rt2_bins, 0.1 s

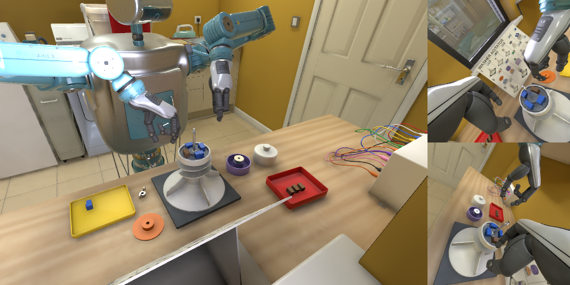R 461 -81 1005, 0 0 -100, 62 78 0, 17, tips 15 24 124, 15 70 125, 7 43 74. L 502 66 1064, 0 0 -100, -91 41 0, 17, tips 15 -24 124, 15 -70 125, 7 -43 74. Base. Camera 932 -271 1328, -66 51 -56, 58 81 4

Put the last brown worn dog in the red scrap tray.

0 126 115 121 128 128 112 208 128 128 128 128 128 128 128 128 128 128 112 130 127 128 139 209 128 128 128 128 128 128 128 128 128 128 128 128
